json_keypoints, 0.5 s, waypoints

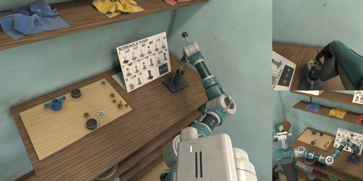R 11 -859 228, 29 -41 -87, -82 -57 0, 16, tips 15 25 124, 16 67 126, 7 45 63, -10 43 56, -22 41 51. Base. Camera 226 129 886, 4 -69 -72, -98 -18 12
{"arm": {"points": [-23.4, -810.6, 331.8, 25.6, -849.2, 227.7, -3.9, -869.7, 227.6], "thumb": [15.2, 24.7, 124.2], "index": [15.7, 66.7, 125.6], "middle": [6.5, 44.6, 62.8], "ring": [-9.9, 43.0, 55.7], "little": [-21.7, 41.5, 51.2]}, "base": [0.0, 0.0, 0.000]}

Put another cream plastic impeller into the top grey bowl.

{"arm": {"points": [-23.8, -809.4, 292.3, 18.9, -852.5, 188.3, 2.1, -864.2, 188.2], "thumb": [16.0, 36.0, 121.4], "index": [17.0, 55.3, 121.7], "middle": [6.6, 44.7, 62.8], "ring": [-10.0, 43.3, 55.4], "little": [-21.1, 40.7, 51.3]}, "base": [-0.1, 0.0, 0.000]}
